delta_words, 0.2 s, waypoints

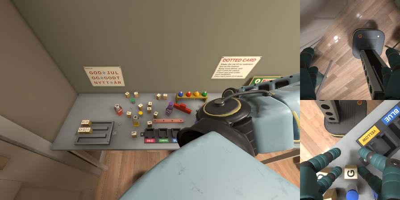R 280 548 236, -29 90 -33, -75 0 66, 28, tips 19 -22 131, 19 22 131, -19 22 131, -19 -22 131. L -346 299 -100, 0 100 0, 70 0 71, 112, tips 19 66 131, 19 -66 131, -19 -66 131, -19 66 131. Base. Head -46 50. Camera 596, 0 77 64, 100 0 0

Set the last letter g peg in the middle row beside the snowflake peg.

R right 0 close 8t500505500i500496500m500496500r500506500 L right 0 tipaway 0
